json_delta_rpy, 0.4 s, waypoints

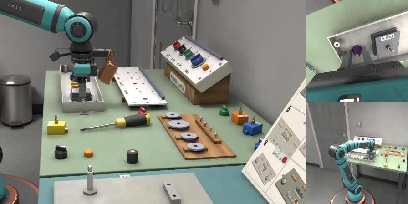R 426 9 25, 0 0 -100, -27 96 0, 30. Base. Camera 774 -1249 448, -10 95 -31, 99 11 4

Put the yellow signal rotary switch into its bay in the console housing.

{"arm": {"position": {"x": -0.4, "y": -7.8, "z": 39.8}}, "base": {"forward": 0.1, "left": 0.2, "turn_left": 0.0}}
